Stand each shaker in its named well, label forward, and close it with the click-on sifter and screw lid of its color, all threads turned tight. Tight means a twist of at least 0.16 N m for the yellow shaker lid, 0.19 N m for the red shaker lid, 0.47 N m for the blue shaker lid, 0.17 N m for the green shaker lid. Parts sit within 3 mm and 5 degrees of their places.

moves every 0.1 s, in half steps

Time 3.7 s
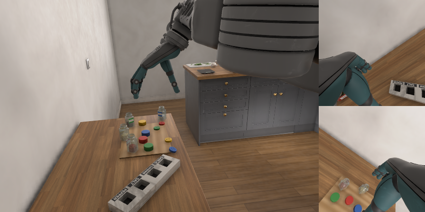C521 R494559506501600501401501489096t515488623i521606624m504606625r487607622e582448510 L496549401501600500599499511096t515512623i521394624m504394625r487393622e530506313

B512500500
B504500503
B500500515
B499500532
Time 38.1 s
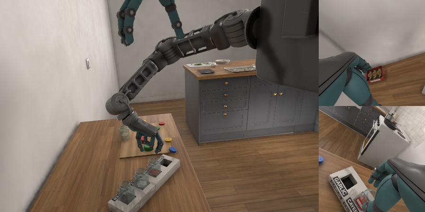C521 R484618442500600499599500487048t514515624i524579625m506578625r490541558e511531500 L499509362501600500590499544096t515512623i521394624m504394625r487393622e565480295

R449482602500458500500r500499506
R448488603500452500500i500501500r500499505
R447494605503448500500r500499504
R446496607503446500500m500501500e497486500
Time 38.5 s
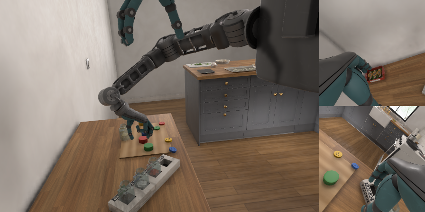C521 R473615465501600499598499521054t514512624i524581625m506580625r490540565e512528502 L499509362501600500590499544096t515512623i521394624m504394625r487393622e565480295

R446498607502444501500r500500501
R446502607502444501500
R448506606502444501500
R447506605502446501500
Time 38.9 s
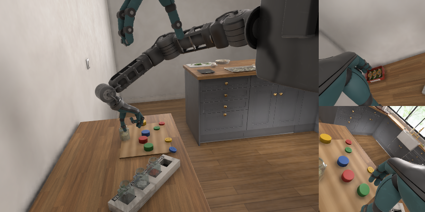C521 R462615488502600499581499559054t514512624i524581625m506581625r490540566e512526503 L499509362501600500590499544096t515512623i521394624m504394625r487393622e565480295

R446508607502450501500
R447512605502452501500
R450516597502458501500
R457520585502466501500
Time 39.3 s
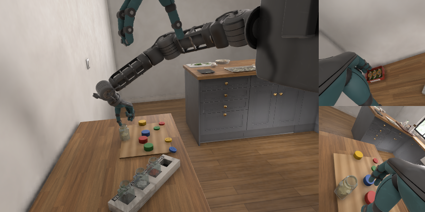C521 R451617510502600500556499583054t514512624i524581625m506581625r490540566e513526504 L499509362501600500590499544096t515512623i521394624m504394625r487393622e565480295

R467522560500478503500
R480522537500486503500
R490514517
R496506505502496501500
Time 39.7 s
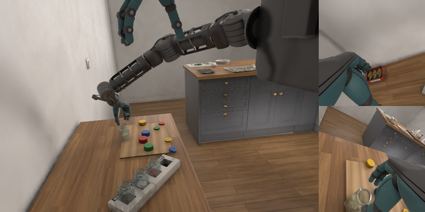C521 R446621519502600500546499589054t514512624i524581625m506581625r490540566e512528502 L499509362501600500590499544096t515512623i521394624m504394625r487393622e565480295

hold
hold
R500520500t501504500i500496500m500496500
R502538501500500503500t501506500i500498500m500498500
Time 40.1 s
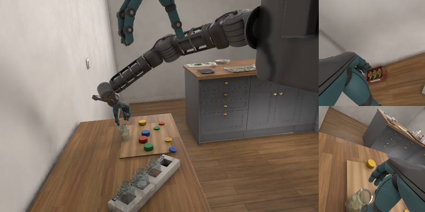C521 R446622520501600500546499589053t515512624i524580625m506581625r490540566e512529501 L499509362501600500590499544096t515512623i521394624m504394625r487393622e565480295

R501542498t500504500i500497500m500497500
R500532500t500506500i500497500m500498500
R500516500t500499500i500499500m501500500
R500504500t500506500i500497500m500497500r500500499
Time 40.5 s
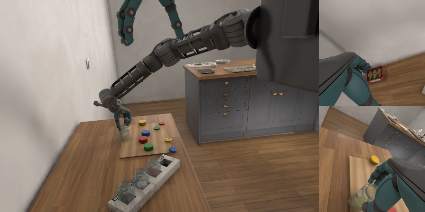C521 R446629520500600501546499589044t515518624i524577625m506578625r490540566e511533499 L499509362501600500590499544096t515512623i521394624m504394625r487393622e565480295

R500500500t500498500i500501500m501500500r500500501
Rt500505500i500494500m500495500
Rt500510500i500488500m500489500r500500501
Rm500489500
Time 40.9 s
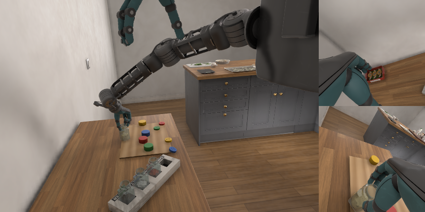C521 R446629520500600501546499589036t515522624i524572626m506573625r490540566e511533499 L499509362501600500590499544096t515512623i521394624m504394625r487393622e565480295

Rt500501500i499500500m500501500r500500499
Rt501508498i499500499m500500499r500500498
Rt502515496i499497498m500497498r500500497
Rt502516496i499493498m500494498r500500497
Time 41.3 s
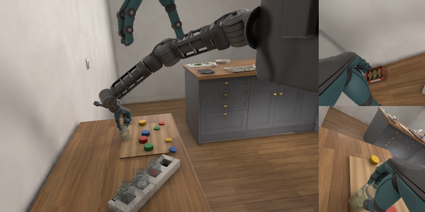C521 R446629519500600501545499589033t515524624i524572625m506572625r490540565e511533499 L499509362501600500590499544096t515512623i521394624m504394625r487393622e565480295

Rt501517496i499489498m499490497r500500497
Rt501516496r500500497
Rr500500497
Rr500500497
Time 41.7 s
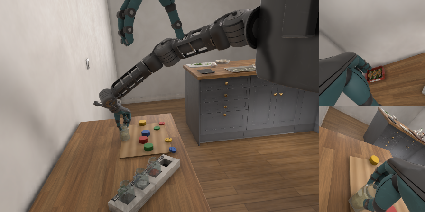C521 R446629520500600501546499589032t515524624i524570625m506571625r490540561e511533499 L499509362501600500590499544096t515512623i521394624m504394625r487393622e565480295

R500496500
R502480497i499491498m500492498r500501497
R510462490
R528456466500498500500
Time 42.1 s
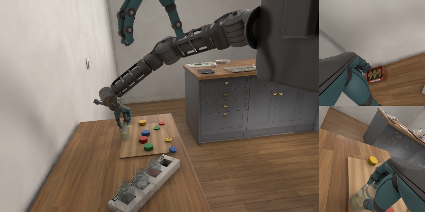C521 R447625518500600501545499589032t515524624i524570626m506571625r490541557e512530502 L499509362501600500590499544096t515512623i521394624m504394625r487393622e565480295

R547460440500494500500r500501499
R561468421498492499500
R567476413498492499500
R571484408498490499500r500501499
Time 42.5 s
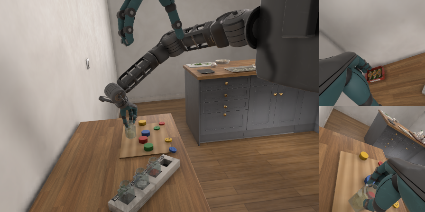C521 R459618503500600500541500591032t515524624i524570626m506571625r490542557e519523510 L499509362501600500590499544096t515512623i521394624m504394625r487393622e565480295

R574488408498490499500
R574490408500490497500
R571494408501490498500e495498496
R572498407500488500500e488504489
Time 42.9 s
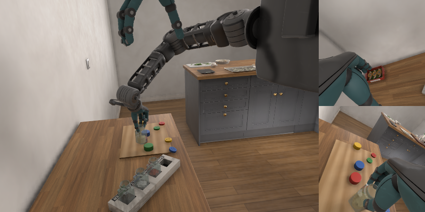C521 R475616483500600501533499594032t515524624i524570626m506571625r490543556e520522512 L499509362501600500590499544096t515512623i521394624m504394625r487393622e565480295

R572500407498490499500e485512484
R574504408500490497500e480520477
R570506410498490499500e474520471
R564510418498492499500
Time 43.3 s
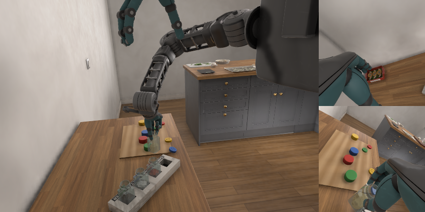C521 R491617463500600501525499597032t515524624i524570626m506571625r490543556e516525507 L499509362501600500590499544096t515512623i521394624m504394625r487393622e565480295

R555512429498494499500
R542516447
R527518468501498498500
R511512486
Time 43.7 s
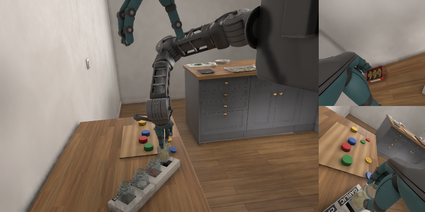C521 R500620451501600501522499597032t515524624i524570626m506571625r490543556e512531501 L499509362501600500590499544096t515512623i521394624m504394625r487393622e565480295

hold
hold
hold
hold
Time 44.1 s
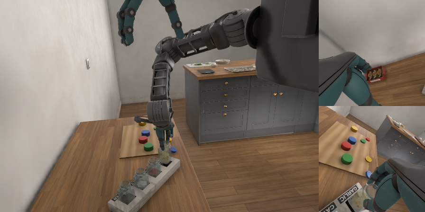C521 R501621451501600501522499598032t515524624i524570626m506571625r490543556e511531500 L499509362501600500590499544096t515512623i521394624m504394625r487393622e565480295

hold
hold
hold
R500500500t500516496m500491497
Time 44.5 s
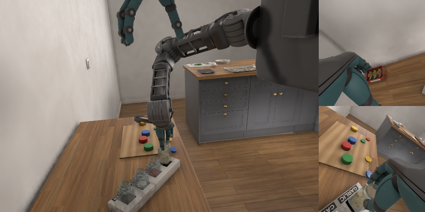C521 R500621451501600501522499598032t515524624i524570626m506571625r490543556e511531500 L499509362501600500590499544096t515512623i521394624m504394625r487393622e565480295

R498504496
R498506496
R500508497
R500508500
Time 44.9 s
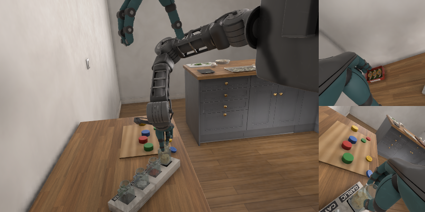C521 R500622450501600501522499598032t514524624i524570625m506571625r490543556e511532499 L499509362501600500590499544096t515512623i521394624m504394625r487393622e565480295

R500510500
R498510499
R500510500
R500510500
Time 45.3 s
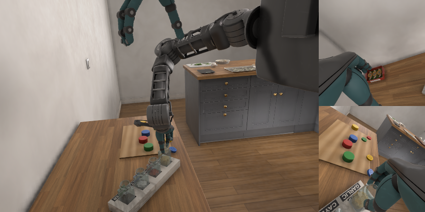C521 R500625450501600501522499597032t514524624i524570625m506571625r490543556e511533499 L499509362501600500590499544096t515512623i521394624m504394625r487393622e565480295

R500508500
R500508500
R500510500
R500510500
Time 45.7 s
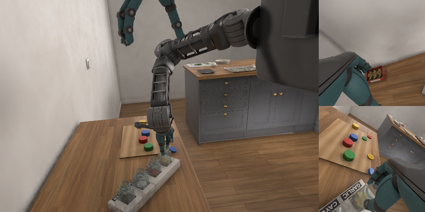C521 R500627450501600501522499598032t514524624i524570625m506571625r490543556e510534498 L499509362501600500590499544096t515512623i521394624m504394625r487393622e565480295

R500510500
R500510500
R500510500
R500506500
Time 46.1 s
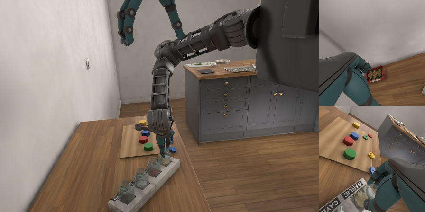C521 R500629450501600501522499598032t514524624i524570625m506571625r490543556e510535497 L499509362501600500590499544096t515512623i521394624m504394625r487393622e565480295

R498502499
Rt502516496
R500500500
hold
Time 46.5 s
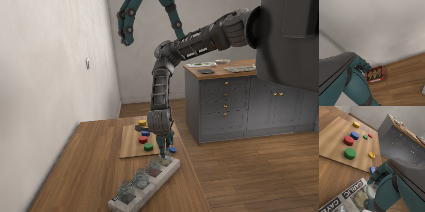C521 R500629450501600501522499598032t514524624i524570625m506571625r490543556e510535497 L499509362501600500590499544096t515512623i521394624m504394625r487393622e565480295

hold
hold
hold
hold
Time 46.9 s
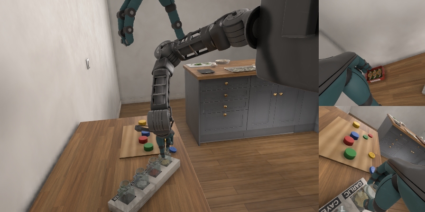C521 R500629450501600501522499598032t514524624i524570625m506571625r490543556e510535497 L499509362501600500590499544096t515512623i521394624m504394625r487393622e565480295

Rt502513497i499493498m500493497
R498496499t501505499i500497499m500497499
R498474499t500499500i500501500m500501500
R499452504i500502500m500502500
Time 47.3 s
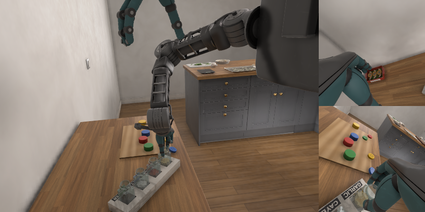C521 R500626450501600501522499598035t515522624i524571625m506572625r490543556e510534498 L499509362501600500590499544096t515512623i521394624m504394625r487393622e565480295

R498446523498498499500t499498500i500503500m500504500
R495456546498496499500t500494500i500506500m500506500r500500501
R492474581500492500500t500490500i500509500m500508500r500499505
R490490607500490500500r500497506
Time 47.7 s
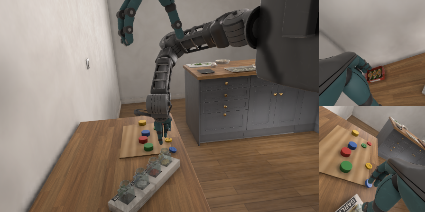C521 R499618463501600500518500598049t515515624i524578625m506579625r490542558e516527507 L499509362501600500590499544096t515512623i521394624m504394625r487393622e565480295

R489504619500490500500r500497507
R489514619500488500500r500499505
R489520619500488500500r500500504
R489522619502488501500
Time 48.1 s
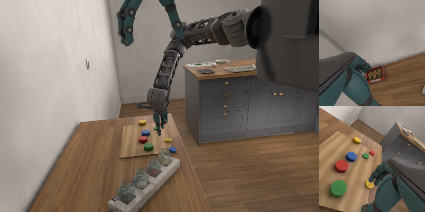C521 R496621489502600500510500600054t515512624i524581625m506581625r490540565e530517520 L499509362501600500590499544096t515512623i521394624m504394625r487393622e565480295

R487526618502488501500
R488528616500486500500
R488530616499486502500
R488532616499488502500
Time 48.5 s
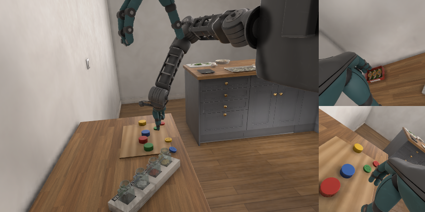C521 R494627514501600500500500600054t515512624i524581625m506581625r490540566e538511524 L499509362501600500590499544096t515512623i521394624m504394625r487393622e565480295

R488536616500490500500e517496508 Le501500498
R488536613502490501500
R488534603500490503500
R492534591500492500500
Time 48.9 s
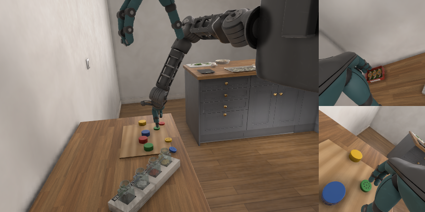C521 R491635538501600500492501600054t515512624i524581625m506581625r490540566e540511525 L499509362501600500590499544096t515512623i521394624m504394625r487393622e565480295

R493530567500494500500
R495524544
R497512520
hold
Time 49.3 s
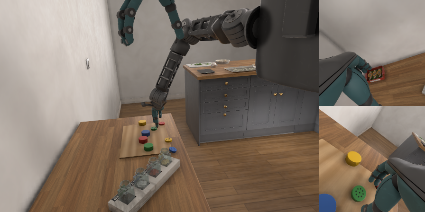C521 R490639546501600499490501600054t515512624i524581625m506581625r490540566e538513524 L499509362501600500590499544096t515512623i521394624m504394625r487393622e565480295

R500500500
hold
hold
R486494499502518501500
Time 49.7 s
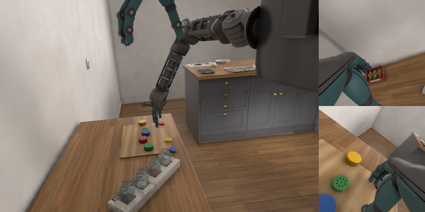C521 R490639546501600500492500600054t515512624i524581625m506581625r490540566e538513524 L499509362501600500590499544096t515512623i521394624m504394625r487393622e565480295

R470486497500538500500
R456484492500556500500
R453486493501566498500
R453494493501568498500
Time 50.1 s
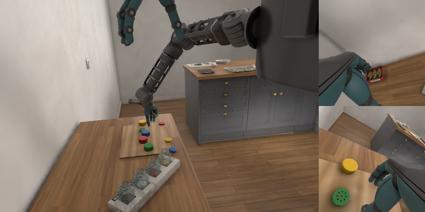C521 R481636545501600500534500594054t515512624i524581625m506581625r490540566e531518520 L499509362501600500590499544096t515512623i521394624m504394625r487393622e565480295

R458502493501564498500
R472514494500548500500
R485520496500532500500
R496514499502516501500
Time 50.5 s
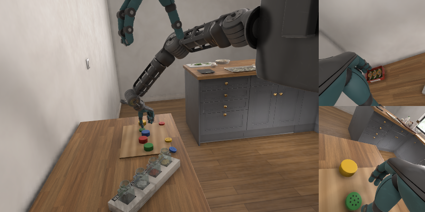C521 R475639544501600500563499578054t515512624i524581625m506581625r490540566e522527513 L499509362501600500590499544096t515512623i521394624m504394625r487393622e565480295

hold
R499500502500500500500
hold
hold
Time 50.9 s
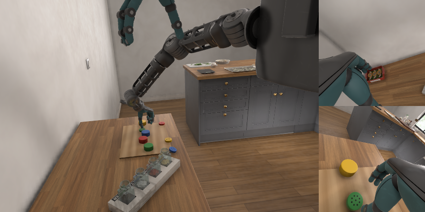C521 R475639544501600500563499577054t515512624i524581625m506581625r490540566e522528512 L499509362501600500590499544096t515512623i521394624m504394625r487393622e565480295

R482494497
R466490495
R465498494
R478508496
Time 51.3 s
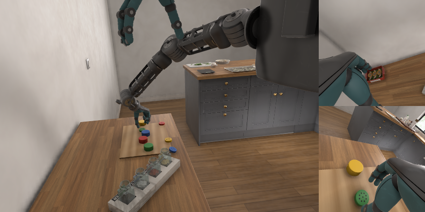C521 R469638543501600500563499578054t515512624i524581625m506581625r490540566e519530509 L499509362501600500590499544096t515512623i521394624m504394625r487393622e565480295

R491508498
hold
hold
hold
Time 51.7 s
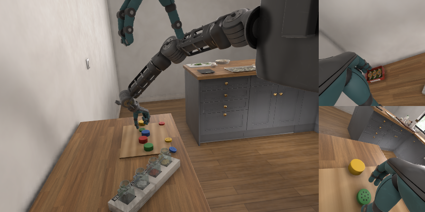C521 R468639543501600500563499578054t515512624i524581625m506581625r490540566e518531508 L499509362501600500590499544096t515512623i521394624m504394625r487393622e565480295

R499518502t500504500i500496500m500496500
R499534504t501505500i500498500m500498500
R500536500t500504500i500497500m500497500
R500528500t500504500
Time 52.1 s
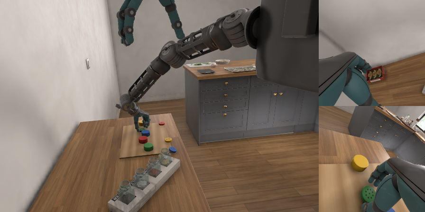C521 R468645544501600500563499578047t515516624i524578625m506578625r490540566e517536504 L499509362501600500590499544096t515512623i521394624m504394625r487393622e565480295

Rt500499500i499500500m501500500
R500504500t500504500i500498500m500498500
Rt501508499i499495499m500496499r500500498
Rt502512498i500494499m500495499r500500497
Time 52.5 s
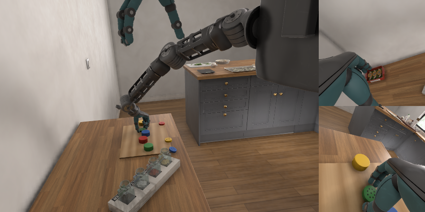C521 R468646544500600500563500578041t514519624i523575625m506575625r490540565e516537503 L499509362501600500590499544096t515512623i521394624m504394625r487393622e565480295

Rt502512498i500494499m500495499
Rt501509499i500496500m500496500r500500497
Rt500507499i500496500m500496499r500500497
Rm500496499
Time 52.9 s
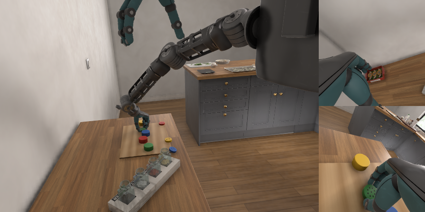C521 R468646544500600501563499578033t515524623i524572625m506573624r490540561e516538503 L499509362501600500590499544096t515512623i521394624m504394625r487393622e565480295

Rt500508499i500495500m500495500r500501497
R501488496m500495500
R500462493r500501497e503460522
R498440476500502500500t501510498i499494499m500494498
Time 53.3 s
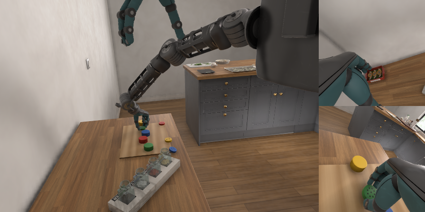C521 R468641542500600501563499578032t515524624i524571625m506572625r490541558e517534505 L499509362501600500590499544096t515512623i521394624m504394625r487393622e565480295

R497432443500504500500
R500440410500506500500r500501499
R499450394500506500500
R498460386500506500500
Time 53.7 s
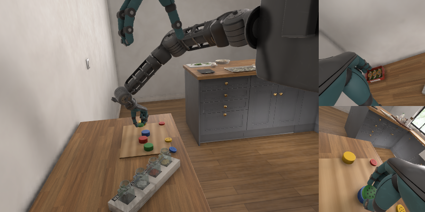C521 R468629523500600501566499575032t515524624i524571625m506572625r490542556e520524511 L499509362501600500590499544096t515512623i521394624m504394625r487393622e565480295

R498468382498506499500
R497472380498506499500
R497476380498506499500
R497480380498508499500
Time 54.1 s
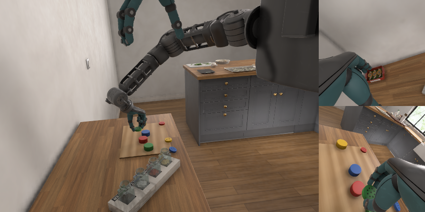C521 R467623497500600500570500572032t515524624i524571625m506572625r490542556e517524508 L499509362501600500590499544096t515512623i521394624m504394625r487393622e565480295

R498484382500508500500
R500486380500508500500
R498488379498508499500e460510450
R497490380498506499500
